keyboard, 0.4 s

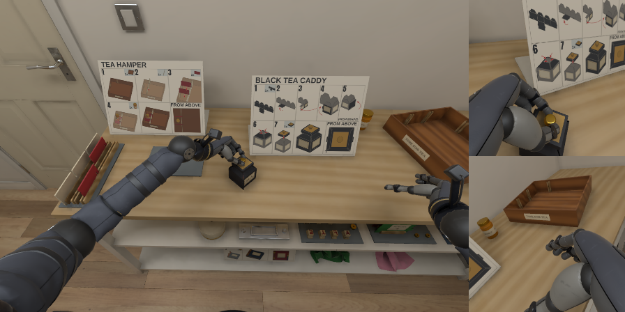R 481 497 349, -23 64 73, 95 0 30, 92, tips 15 -7 125, 21 100 126, 4 101 125, -12 101 121, -28 99 105. L 25 538 474, 69 71 -13, -18 0 -98, 5, tips 16 -33 124, 16 -60 125, 7 -45 63, -10 -43 56, -22 -42 51. Camera 640, 0 74 67, 100 0 0

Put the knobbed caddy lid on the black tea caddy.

R> x1 L> r1 z8 thumb -1 9 1 index -1 -10 1 middle 0 1 2 ring 0 1 2 little 0 1 2
